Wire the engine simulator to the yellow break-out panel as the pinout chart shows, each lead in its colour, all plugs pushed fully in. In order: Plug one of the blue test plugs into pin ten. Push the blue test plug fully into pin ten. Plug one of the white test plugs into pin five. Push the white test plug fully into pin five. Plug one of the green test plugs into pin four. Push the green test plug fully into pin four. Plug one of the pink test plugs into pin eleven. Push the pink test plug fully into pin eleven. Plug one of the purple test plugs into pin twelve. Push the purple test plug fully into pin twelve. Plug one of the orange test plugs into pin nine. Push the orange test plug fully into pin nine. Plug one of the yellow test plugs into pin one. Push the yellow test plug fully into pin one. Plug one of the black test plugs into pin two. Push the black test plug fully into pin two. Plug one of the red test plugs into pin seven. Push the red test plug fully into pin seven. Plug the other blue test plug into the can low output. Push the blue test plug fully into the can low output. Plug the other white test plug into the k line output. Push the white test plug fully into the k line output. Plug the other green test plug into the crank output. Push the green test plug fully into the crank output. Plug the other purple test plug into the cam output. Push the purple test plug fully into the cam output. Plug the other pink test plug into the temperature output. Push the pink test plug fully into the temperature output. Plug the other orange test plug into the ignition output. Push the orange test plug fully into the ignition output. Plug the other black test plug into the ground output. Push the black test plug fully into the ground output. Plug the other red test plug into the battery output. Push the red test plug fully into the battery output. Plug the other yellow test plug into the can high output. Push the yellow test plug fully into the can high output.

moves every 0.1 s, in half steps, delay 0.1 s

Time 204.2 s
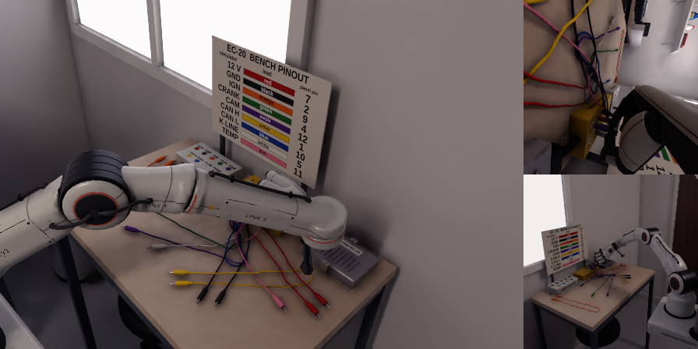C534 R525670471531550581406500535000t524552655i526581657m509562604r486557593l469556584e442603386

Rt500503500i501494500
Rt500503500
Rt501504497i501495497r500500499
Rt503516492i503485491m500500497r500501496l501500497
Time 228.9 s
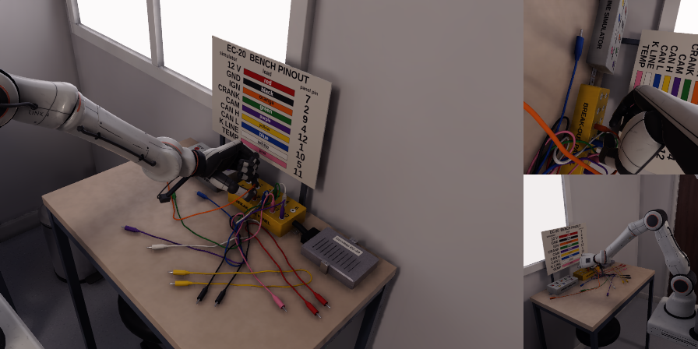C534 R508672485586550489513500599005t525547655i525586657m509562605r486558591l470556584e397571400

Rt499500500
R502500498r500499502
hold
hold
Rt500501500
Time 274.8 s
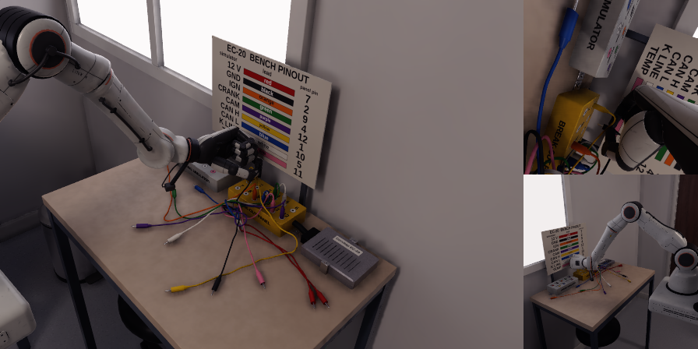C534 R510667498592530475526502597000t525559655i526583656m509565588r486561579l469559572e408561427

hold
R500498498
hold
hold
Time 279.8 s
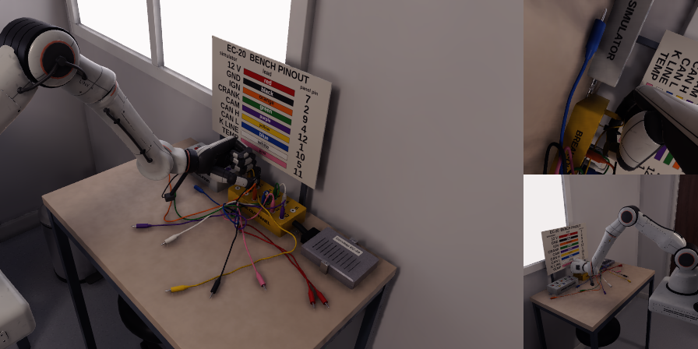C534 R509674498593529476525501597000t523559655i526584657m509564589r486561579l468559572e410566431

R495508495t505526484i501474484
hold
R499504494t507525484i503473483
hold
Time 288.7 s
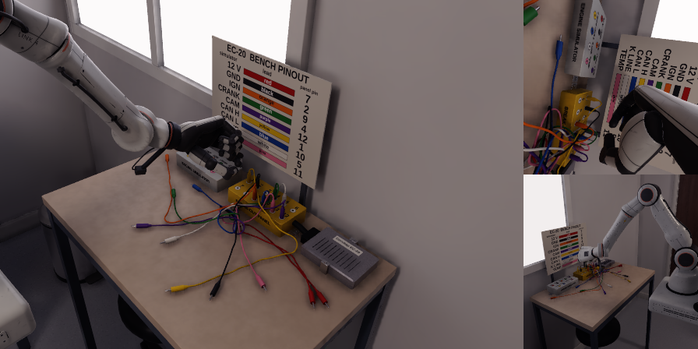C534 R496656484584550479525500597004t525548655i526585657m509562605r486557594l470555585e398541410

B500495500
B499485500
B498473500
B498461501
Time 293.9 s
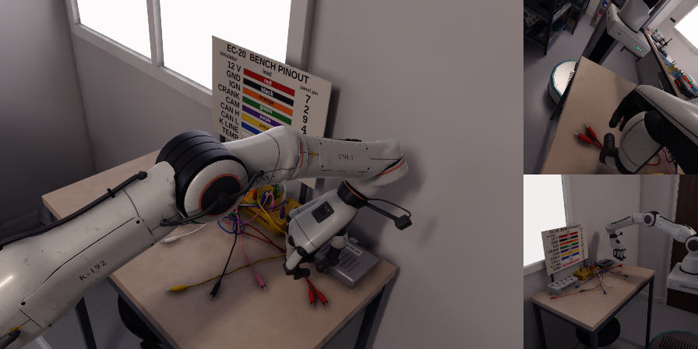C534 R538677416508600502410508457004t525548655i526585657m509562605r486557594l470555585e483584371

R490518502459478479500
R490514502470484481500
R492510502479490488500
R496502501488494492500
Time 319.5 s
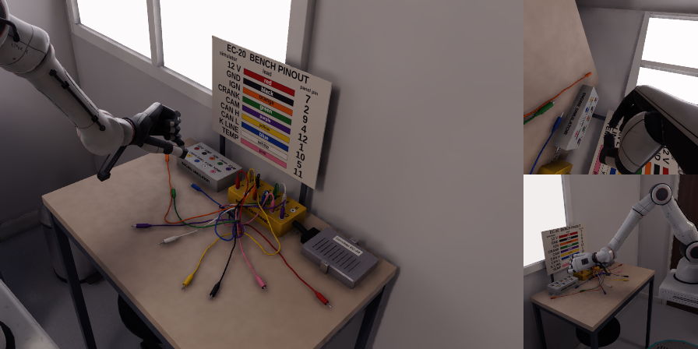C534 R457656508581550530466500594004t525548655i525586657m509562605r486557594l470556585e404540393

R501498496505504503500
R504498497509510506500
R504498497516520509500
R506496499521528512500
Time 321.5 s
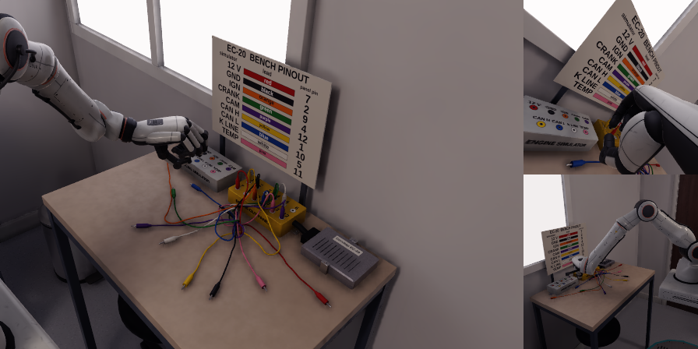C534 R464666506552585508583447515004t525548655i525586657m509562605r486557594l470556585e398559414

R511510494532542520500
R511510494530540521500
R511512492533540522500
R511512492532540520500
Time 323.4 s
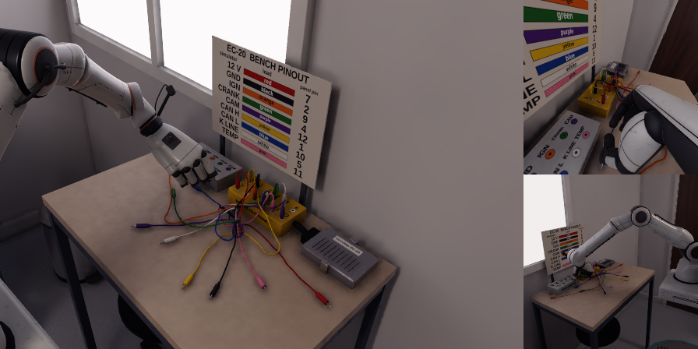C534 R468677505530590532572500431002t525549655i525584657m509562605r486557594l470556585e406567418

R507536505t500504500i501495500
R508544509t500503500i500495500
R508546509t500503500i500495500
R505544507t500504500i500495500
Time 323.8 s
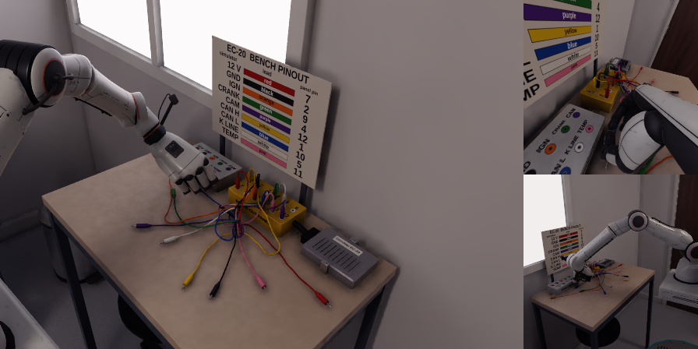C534 R470687507530590531572500431000t525554655i526578657m509562605r486557594l470556585e408574422

R502532502502500500500t500504500
R500522498t500500499i500499499
R494512491t501506496i502493496m500500499r500500498l500500499
R486508482t500509495i502489494m500499495r500500496l501500496
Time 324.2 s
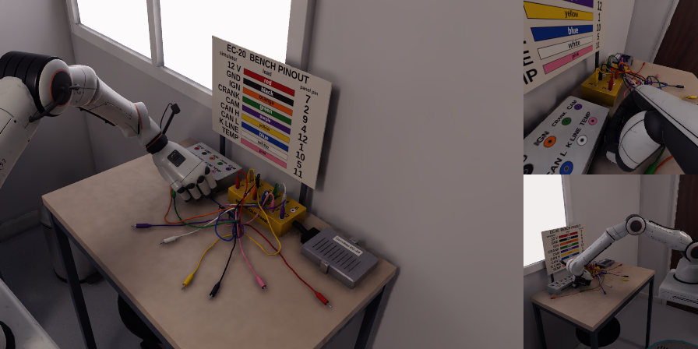C534 R470692508530590532572500431000t526557654i527575656m509562605r486557593l470556584e408577423

R476506472t499504498i501495498r500500496l502501496
R469508465t498501500i500498500m500500495r500500496l501501496
R469510467t498504498i501496497m500500495r500500496l500500496
R477508474t499513493i503487491r500501496l500500497
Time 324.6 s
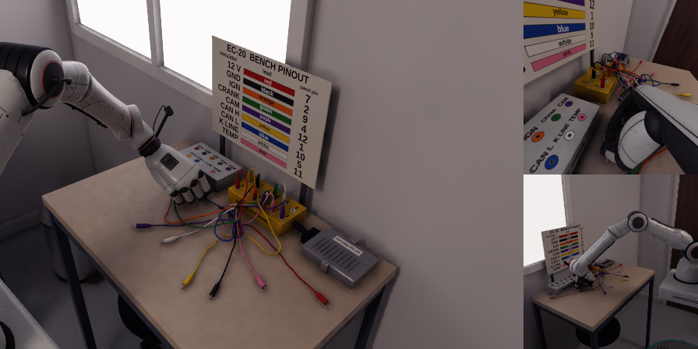C534 R465692503530590533572501431000t528558653i527574657m509561599r486557588l470556579e406573422

R489502484t501522487i505479485m500501496r500501496l500501497
R498492492t501520488i505481486m500500496r500501496l501501497
R504476499498496500500t501515491i504485490m500500496r500501496l500501497
R502466500498490502500t500512493i503488492m500500497
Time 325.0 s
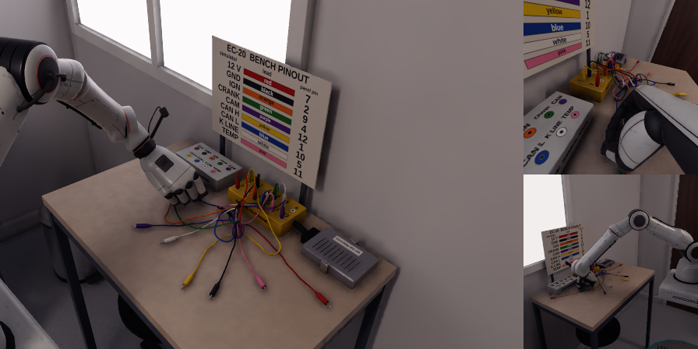C534 R464690501530590532573500432000t527559652i527573655m510562593r486558583l470557575e405570420

R499466496497482505500t499505495i502495495m500500501r500500501l501500501
R495470493495474507500t498494500i500507500m500501506r499500505l501497504
R492476491494470509500t498486502i499516502m500500507r500499505l500498506
R490476490494468509500t498486503i498515503m499499510r500499510l500499505
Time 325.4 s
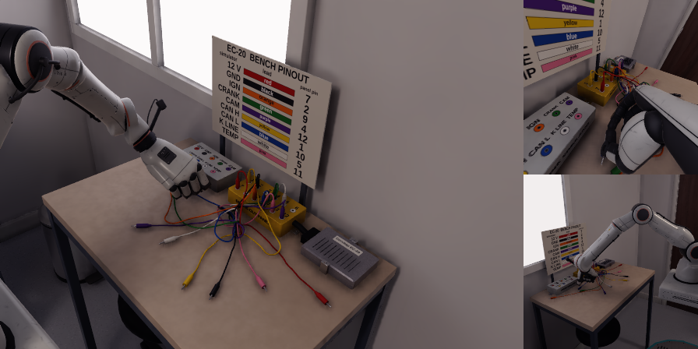C534 R462684501519592533584502446000t525552652i527581655m510562597r486558586l470555578e405561414

R490478490494468509500t499492502i498508502m499500508
R490478490494470509500i500501501r500500503l501500502
R494484491496478509500t500501501i500499500m500501502r500500501l501500503
R497488493499484506500
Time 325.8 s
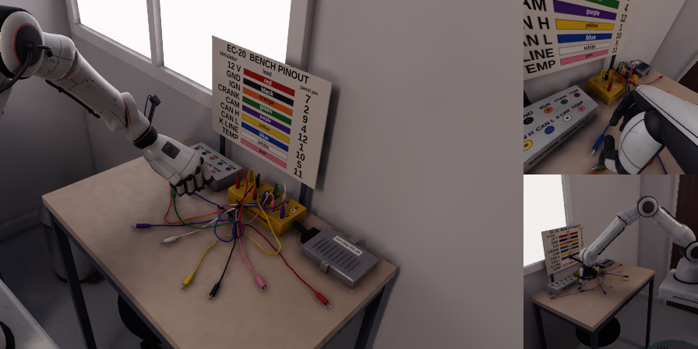C534 R460681499506595532593506465010t524545654i526589657m509562605r486557593l470555582e406554408

R497494494t500502500l500500502
R498496498500498500500
Rl500500501
Rt500501500
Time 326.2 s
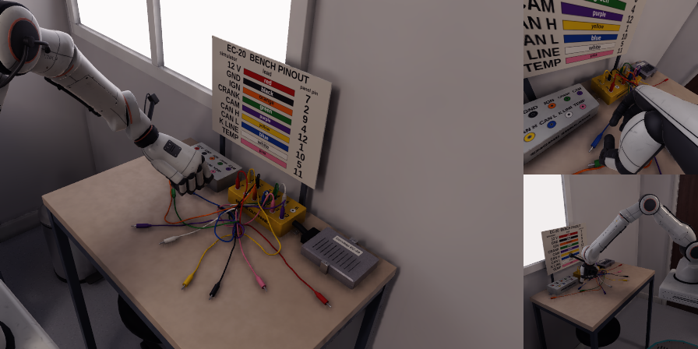C534 R459680499504595532595507468008t524546654i525589657m509562605r486557594l470555584e407552407

Rt500501500
Rt500501500
Rt500501500
Rt500499500i499502500
R500500500500498500500i499501500
R496502503498492498500t501506497i501496497m500500498r499500498l500500499
R494508509495484495500t500502500i501500500m500500501r499500500l501500500
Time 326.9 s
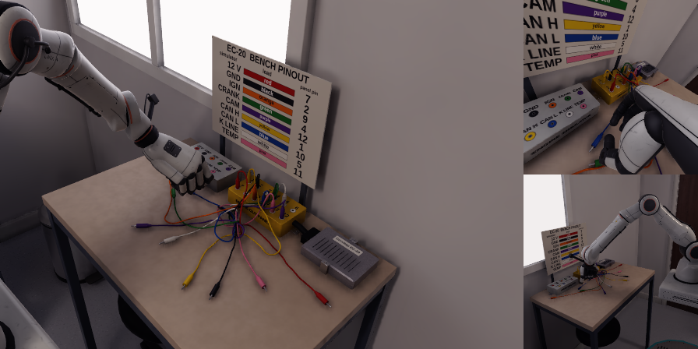C534 R459680499504595531595506470008t524547654i525590657m509562605r486557594l470555585e407553407

R490512514493476493500t500502501i500499501m500500501
R489516518490472492500l500500501
R489516518490472492500i500498500
R489516518492472491500t501507496i501494496m500500498r500501498l500500498
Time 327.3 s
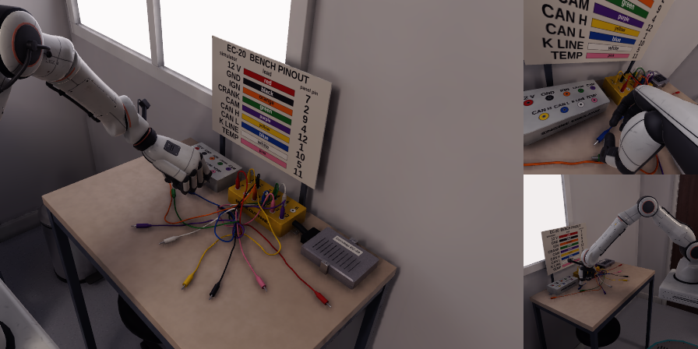C534 R456684503504597524599499490004t524550655i525588657m509562606r485557594l469555585e406556410

R489516518492472491500t502516492i503486491m500499495r500500496l501501496
R489516516493474493500t500499500i500503500m500500501r500500501l501500500
R489518514493476493500t500501500i500500501m500500499r500500499l501500500
R494516509497482494500t499491504i498507505m500501503r500500502l500500502
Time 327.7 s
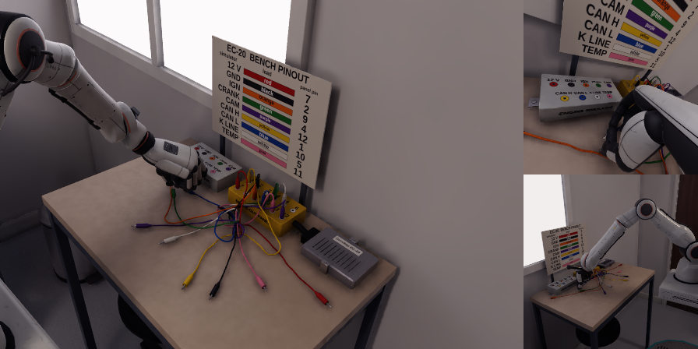C534 R454689507505598518599493510000t525556652i527584654m509562604r486557592l470556583e405558412

R497516505t499494503
R500514498500498500500m500500502r500500502
R500510498
R500504498
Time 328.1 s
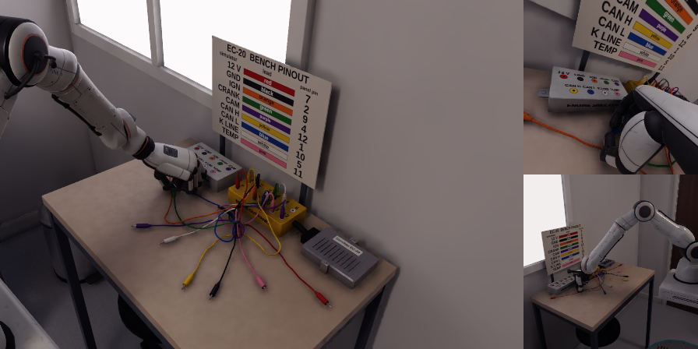C534 R454692508505598518599492514003t525550654i525587657m509562606r486557594l469556584e405560414

hold
hold
Rt500501500i500503500
Rt500506500i500498500
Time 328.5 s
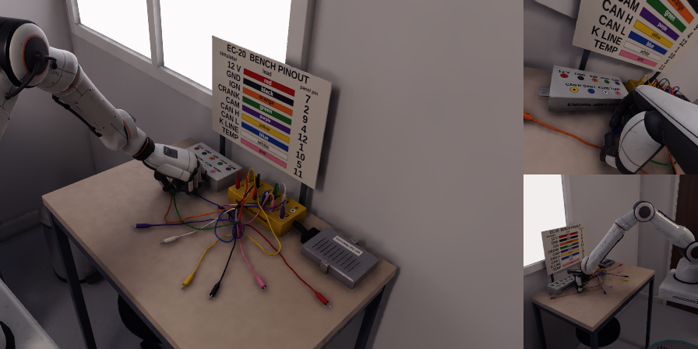C534 R454692508505598518599492514003t525550655i525587657m509562606r486557594l469556584e405560414

Rt500505500i500498500
Ri500498500
Rt499502500i500498500
Ri500497500
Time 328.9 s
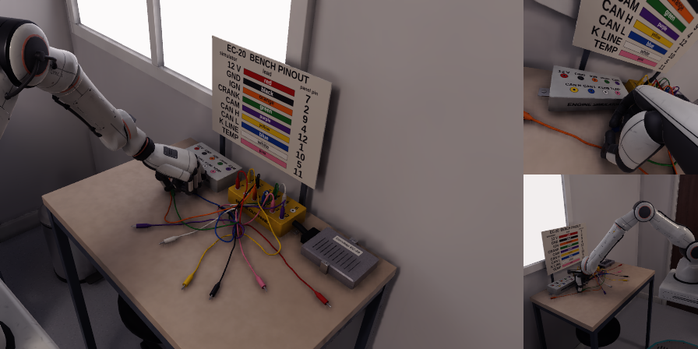C534 R453692508505598518599492514000t525555655i525586657m509562605r486557594l469556584e405560414

Rt500497500i500497500
Rt500501498i500498498m500500499r500500499
Rm500500497r500500498l501500498
R502496498502504498500t500503499i500498498m500500497r500501497
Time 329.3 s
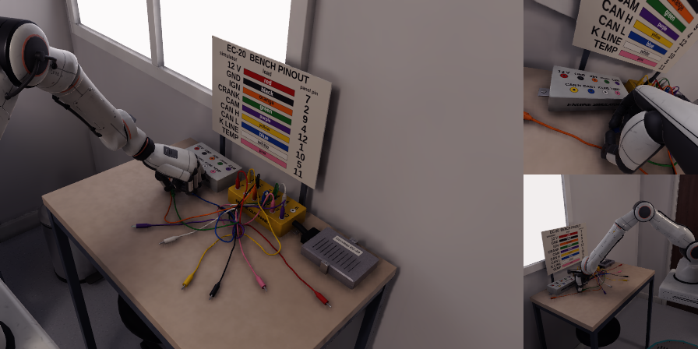C534 R454692508505598518599492514000t524555653i526584656m509562605r486557593l469556584e405560414

R506492501501512494500t501503499i501497499m500500497r500501497l501500497
R511492504500520492500m500500496r500501496l500501497
R513496504498528492500t500503499i500497499m500500496r500501496l500501497
R515498503498530490500t500503499i500497499m500500497
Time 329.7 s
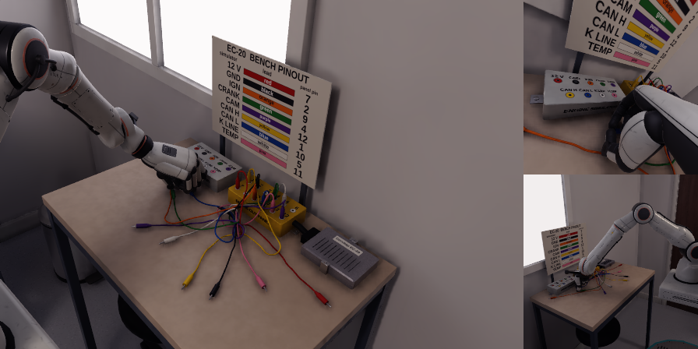C534 R456691509513598517599487500000t525558652i526581655m509562599r486558588l469557580e404564417

R513498506500530488500t500503499i500497499l501500498
R513500506500526490500t501503499i501496499r500500499
R513504504498520492500t500501500i500498500
R511504502499514494500i500499500l500500501
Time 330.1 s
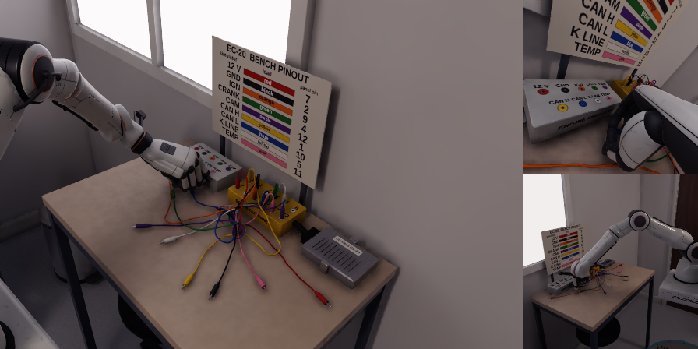C534 R459692510522597513596480481000t525560652i526579655m509562598r486558587l470557578e403573422

Rt500500499i500501500r500500501l500500501
Rt500499500i500502500
R499498496t500498500i500502500
Rt500492501i499505500m500500503r500500502l500499502
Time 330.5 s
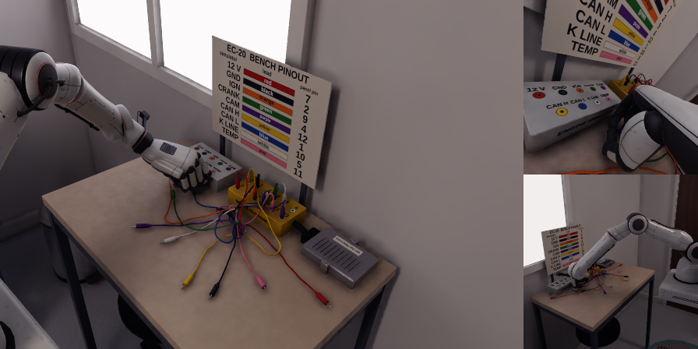C534 R460692510524596512595479478000t525559652i526580655m509562598r486558587l469557579e402575423

hold
Ri500502500
Ri500499500
R500492498
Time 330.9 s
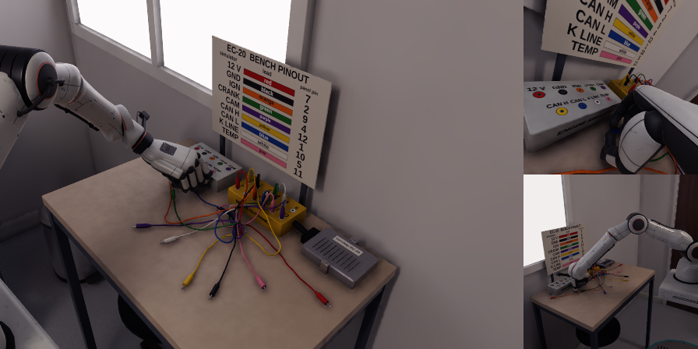C534 R460692510524596512595479478000t525552653i526584655m509562600r486558589l469556581e402575423

R500484498
R500476492503502504500
R501468484507506507500
R501466473512510508500
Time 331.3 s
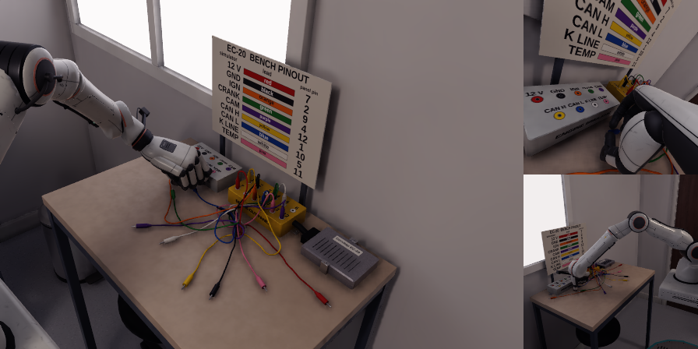C534 R460688509522597514595482476000t525551653i526583655m509562600r486558589l469556581e403571421

R498468468516514511500
R499472464517516513500
R499474462517516515500t500499501i500500501m500500502r500500502l501500502
R498480468512514512500t500498501i500501501m500500503r500500503
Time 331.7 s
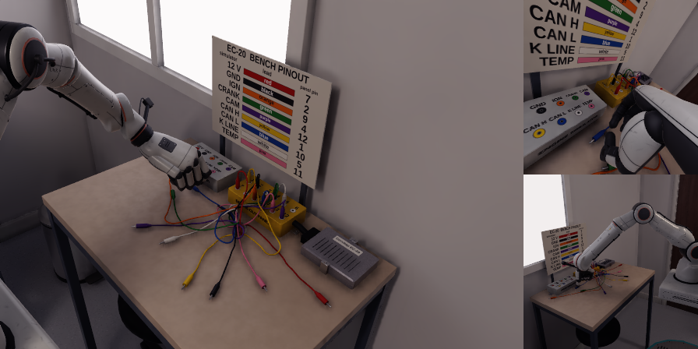C534 R459683503516596523594492466000t525551653i526583655m509562600r486558589l469556581e404563416

R500484478510510508500t500498501m500500503l501500502
R500492488505506505500m499500503r500499502l500500502
R501494494
Ri500500501
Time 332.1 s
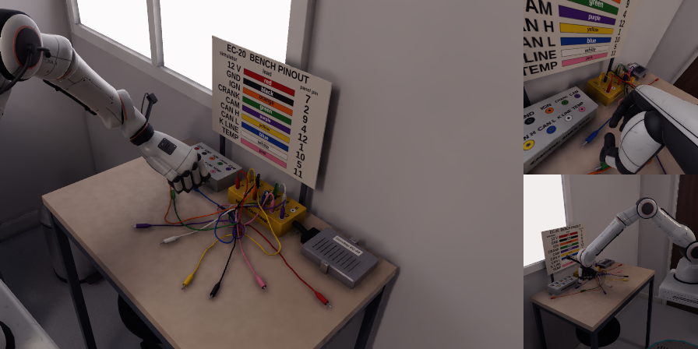C534 R459680500513595529591500459002t525549654i526585656m509561605r486557593l469556584e405556411

Rr500500501
Rt500499500i500501500
R500500498502496500500t500494501i499505500
R502504502504494497500
R505508503507488495500t500496500
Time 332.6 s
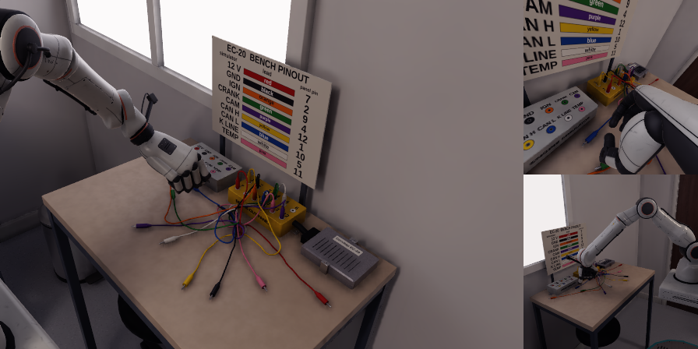C534 R459681500512595529592500461008t524546655i525588657m508561605r486557594l469556584e405556411

R505512507513482493500
R506516509515480493500
R506518511517478491500
R506518511517478491500
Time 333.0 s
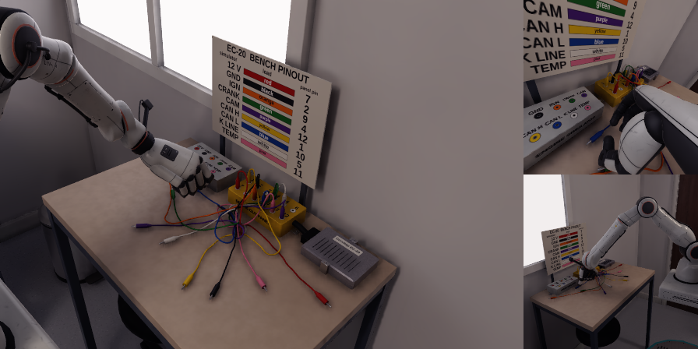C534 R460684503513591539596498473011t524543654i525590657m508561605r486557594l469556584e406556410

R506518511517478491500
R506518511517478491500
R504520509515480493500
R502520508511486496500
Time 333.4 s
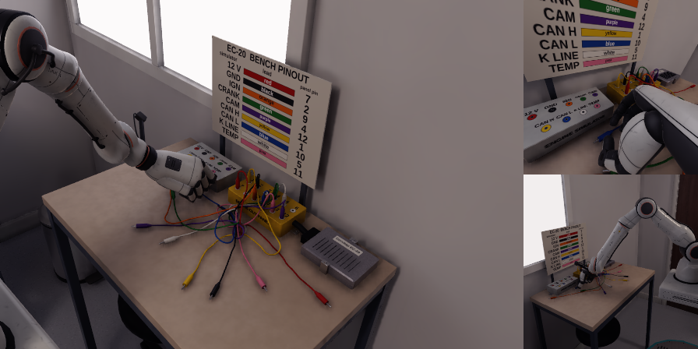C534 R462688507511586550599494489011t524543654i525590657m508561605r486557594l469556584e408557411

R499520504507492497500
R496514503
R498510500502498500500
R500506500
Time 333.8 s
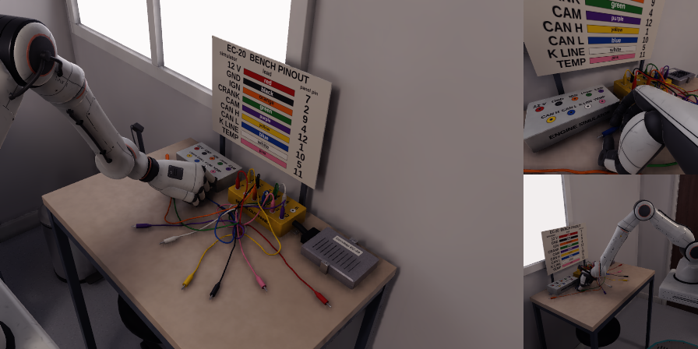C534 R461692508510583554600492494011t525543654i525590657m508561605r486557594l469556584e409560413

R500508498
R499510496
Rt498501501
Rt498505502
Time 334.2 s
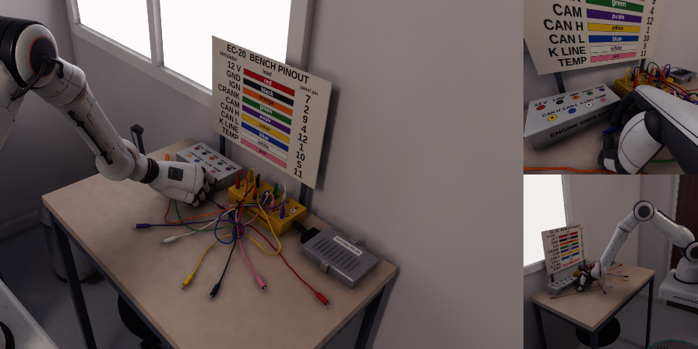C534 R461693509509583555600493495010t526544653i525590657m508561605r486557594l469556584e409560413

Rt498505501
Rt498503501i500499500
Rt498502499i500494498r500500499
Rt499506497i502490495m500500497r499501496l501500497
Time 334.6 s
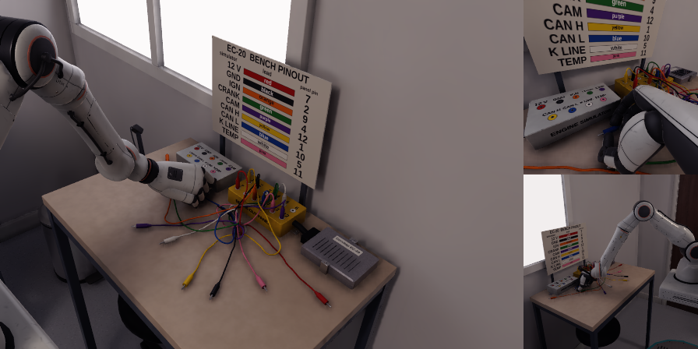C534 R461693509509583555600493495006t527548654i525590657m508561605r486557594l469556584e409560413

Rm500500496r500500496
Rt498503500i500496499m500500496r500500496l501501496
R502502498t498502500i500497500m500501497r500501497
Rt498503500i500496500m500501497
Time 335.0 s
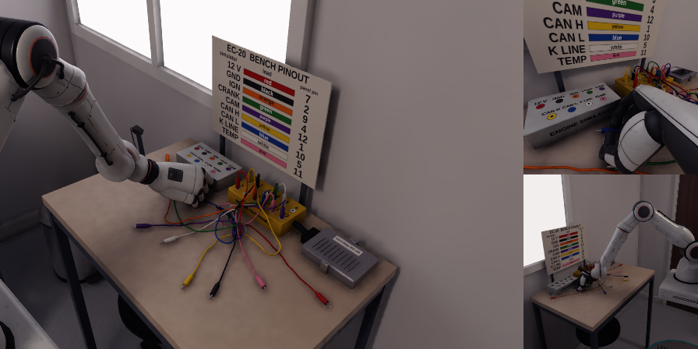C534 R461693509509583555600493495000t527553652i526582654m509561600r486557589l470557580e409561413

Rt499505499i501495499r500501498l500500499
Rt499506499i501494498l500500499
Rt499507499i501493498m500500499l500500499
Rt499508498
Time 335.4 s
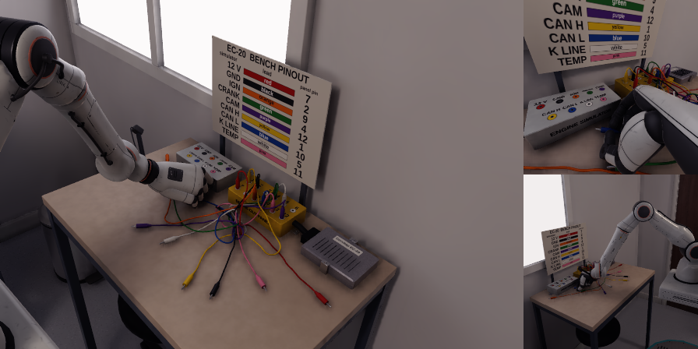C534 R461693509509583555600492495000t526553652i526581654m509562598r486558587l470557579e409561413

Rt499509497i501492497r499500499l500500499
Rt500510496i502490496m500500499
R499498496r500501499
R497488494t500511496i502489495m500500499r500501499l501500499
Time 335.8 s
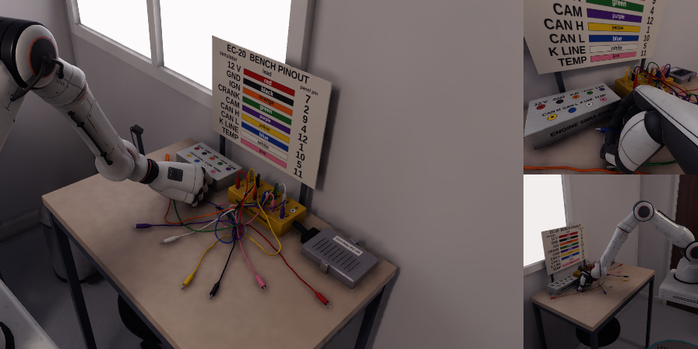C534 R461693509509583555600492495000t526554653i526581655m509562597r486558586l469557578e409561413

R493476495t500512495i501488494
R491464496500498500500t501513494i502487494m500501498r500501498l501501498
R491468494t501512495i502489495m500501496r500501497l500501497
R493474495t501511495m500500496r500501496l500501497
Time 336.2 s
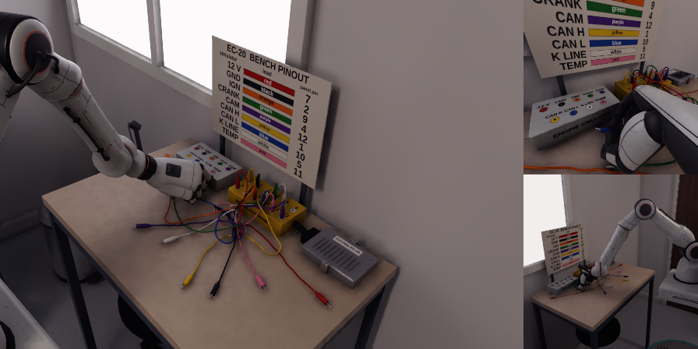C534 R459688508509583555600492495000t525554654i526580656m509563595r486559584l470558576e407556410

R498486498m500501496l500501497
R500492498r499501497
hold
hold
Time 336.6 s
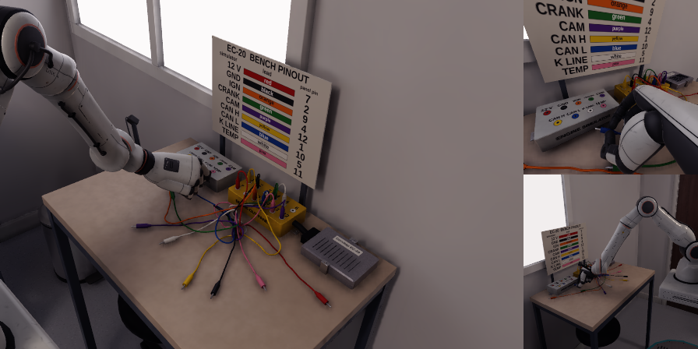C534 R459685508509583555600492495000t525554655i526580656m509564590r486560580l469559573e407555409

R500498498
hold
R500492498
R500486498500498498500
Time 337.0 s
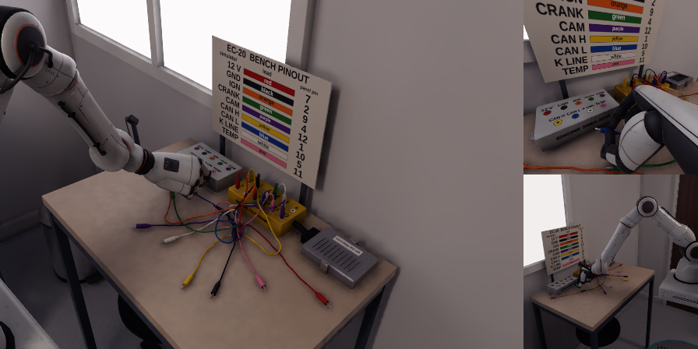C534 R459685508509583555600492495000t525554655i526580656m509564590r485560580l469559573e407555409

R500476502495494493500
R499472504489488486500
R496466511486480478500t501512493i502488493m500500499r500501499
R496464513482472471500
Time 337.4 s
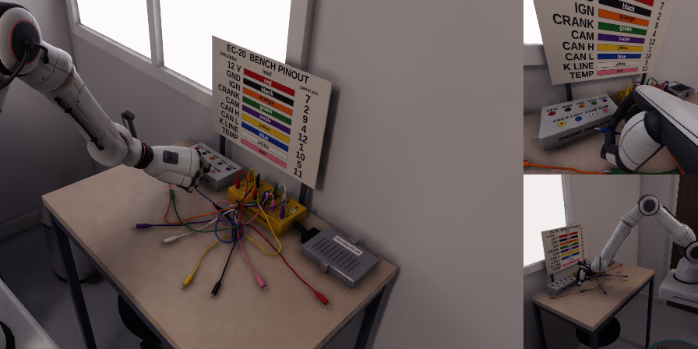C534 R458680509513586550598482505000t525554654i526580656m509564590r485560580l469559573e406553407

R497466517477468466500t501515492i503486492
R495468517475466464500t502518490i504483490
R495470517477464464500t502520489i504481489
R495470517477464464500t503522487i500479486
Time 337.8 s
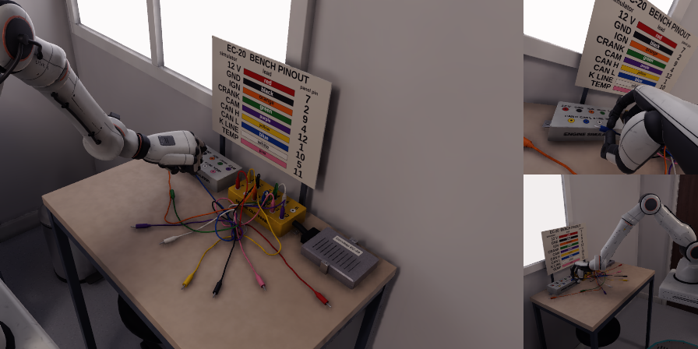C534 R458673513525589538585461535000t523555654i533579657m509564589r486561579l469559573e404551406

R495472515477464464500t505523486i498478485
R493472518477464464500t507524486i503476484
R493474516477466464500i504475483
R493474516477464464500
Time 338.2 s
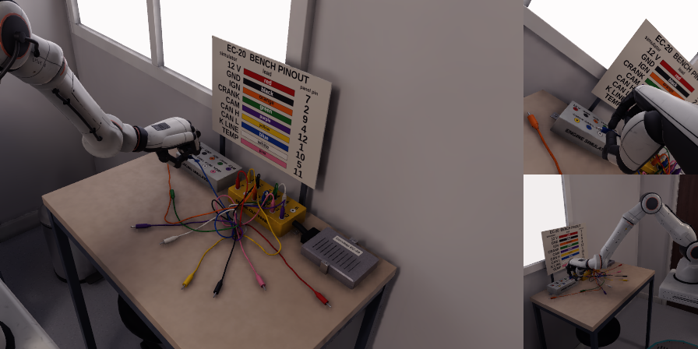C534 R458667516541586530559449563000t523554655i526581658m509564589r486561579l469559573e404550406

R495480515477464466500
R497484515477464464500
R495490515477464464500
R494496513475464466500
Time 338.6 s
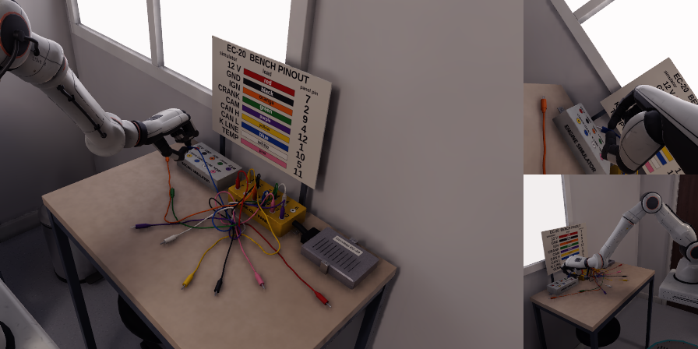C534 R457664520555579528529450582000t523554655i527580658m509564589r486561579l469559573e404550405

R494498513475464466500
R497498515477464466500
R497500515477464466500
R501502514477466466500
